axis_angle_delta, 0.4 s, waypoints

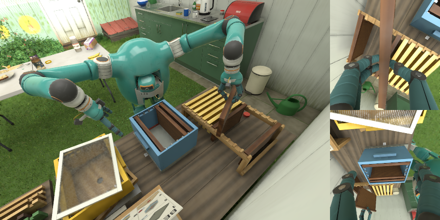R 451 -248 1061, -9 36 -93, -97 -22 0, 126, tips 0 -75 146, 12 74 146, -12 74 146. L 524 306 1038, 14 10 -99, -78 -60 -17, 16, tips 0 16 144, 12 -17 146, -12 -17 146. Base. Camera 933 -159 1528, -68 21 -70, 37 93 -8

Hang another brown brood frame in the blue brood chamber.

right position: 0.0 0.0 -0.1; rotation: 0.01 1.00 -0.08 0.1; thumb: 0.0 0.0 0.0; index: 0.0 0.0 0.0; middle: 0.0 0.0 0.0
left position: -4.0 -9.7 0.8; rotation: -0.01 0.02 1.00 25.7; gripper: 0.1; thumb: 0.0 -2.9 -1.6; index: 0.0 2.4 -1.0; middle: 0.0 2.4 -1.1
base: 0.0 0.0 0.0
